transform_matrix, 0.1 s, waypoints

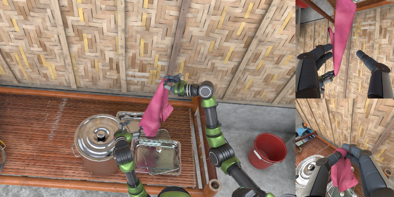R 743 246 730, 73 57 -37, 64 -76 8, 0, tips 0 -2 144, 12 2 147, -12 3 147. L 554 399 544, 81 -43 -41, 47 88 0, 59, tips 0 39 146, 12 -38 147, -12 -38 147. Camera -176 384 1783, 60 -3 -80, 4 -100 7
right matrix: 0.239 0.641 0.730 0.743 0.297 -0.764 0.573 0.246 0.924 0.079 -0.373 0.730; gripper: 0.000; thumb: 0.000 -0.002 0.144; index: 0.012 0.002 0.147; middle: -0.012 0.003 0.147
left matrix: -0.362 0.470 0.805 0.554 0.190 0.883 -0.430 0.399 -0.913 -0.002 -0.409 0.544; gripper: 0.059; thumb: 0.000 0.039 0.146; index: 0.012 -0.038 0.147; middle: -0.012 -0.038 0.147

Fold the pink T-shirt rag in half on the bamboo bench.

right matrix: 0.237 0.643 0.729 0.743 0.301 -0.762 0.574 0.246 0.924 0.083 -0.374 0.730; thumb: 0.000 0.024 0.127; index: 0.012 -0.022 0.132; middle: -0.012 -0.021 0.133
left matrix: -0.370 0.462 0.806 0.554 0.192 0.887 -0.421 0.398 -0.909 -0.001 -0.417 0.545; gripper: 0.060
